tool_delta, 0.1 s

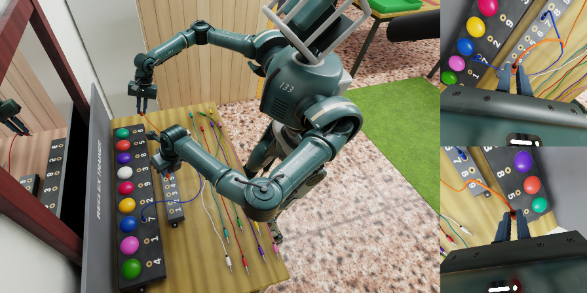R -322 729 812, -21 94 -26, -97 -23 -5, 12. L -172 730 499, -24 97 10, 75 12 66, 12. Base. Camera 930, 2 76 65, 100 -2 0

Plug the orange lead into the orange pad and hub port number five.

R516527519500514514488 L536500515500515492488 B500500500
